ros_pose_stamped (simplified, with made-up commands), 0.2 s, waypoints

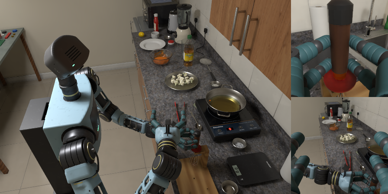R 404 -144 488, 26 97 -4, 97 -26 0, 90, tips 19 -53 131, 19 53 131, -19 53 131, -19 -53 131. L 559 -59 219, 86 -51 0, -51 -86 0, 16, tips 19 16 130, 19 -16 130, -19 -16 130, -19 17 130. Base. Camera 256 -749 1082, 9 78 -62, 99 -16 -6
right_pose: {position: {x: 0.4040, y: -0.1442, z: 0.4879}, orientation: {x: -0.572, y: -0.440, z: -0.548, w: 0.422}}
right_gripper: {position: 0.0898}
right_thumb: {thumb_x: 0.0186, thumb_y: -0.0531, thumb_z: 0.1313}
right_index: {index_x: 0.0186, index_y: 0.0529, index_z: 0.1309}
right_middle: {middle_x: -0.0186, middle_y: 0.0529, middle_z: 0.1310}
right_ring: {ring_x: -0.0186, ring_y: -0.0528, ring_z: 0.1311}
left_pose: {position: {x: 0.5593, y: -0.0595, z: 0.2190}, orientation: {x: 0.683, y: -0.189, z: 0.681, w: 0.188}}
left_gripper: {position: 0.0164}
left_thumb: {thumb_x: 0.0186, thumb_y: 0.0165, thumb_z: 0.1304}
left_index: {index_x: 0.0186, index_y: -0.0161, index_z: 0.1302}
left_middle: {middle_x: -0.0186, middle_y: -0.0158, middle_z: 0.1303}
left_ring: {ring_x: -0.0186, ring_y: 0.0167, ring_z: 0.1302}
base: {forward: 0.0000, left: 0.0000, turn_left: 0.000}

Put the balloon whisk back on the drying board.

right_pose: {position: {x: 0.4036, y: -0.1448, z: 0.4879}, orientation: {x: -0.572, y: -0.441, z: -0.549, w: 0.421}}
right_gripper: {position: 0.0901}
right_thumb: {thumb_x: 0.0186, thumb_y: -0.0526, thumb_z: 0.1312}
right_index: {index_x: 0.0186, index_y: 0.0532, index_z: 0.1309}
right_middle: {middle_x: -0.0186, middle_y: 0.0532, middle_z: 0.1310}
right_ring: {ring_x: -0.0186, ring_y: -0.0531, ring_z: 0.1310}
left_pose: {position: {x: 0.5664, y: -0.0583, z: 0.2162}, orientation: {x: 0.682, y: -0.193, z: 0.679, w: 0.194}}
left_gripper: {position: 0.0015}
left_thumb: {thumb_x: 0.0187, thumb_y: -0.0054, thumb_z: 0.1204}
left_index: {index_x: 0.0186, index_y: 0.0169, index_z: 0.1111}
left_middle: {middle_x: -0.0186, middle_y: 0.0181, middle_z: 0.1093}
left_ring: {ring_x: -0.0186, ring_y: -0.0183, ring_z: 0.1082}
base: {forward: 0.0000, left: -0.0002, turn_left: 0.000}
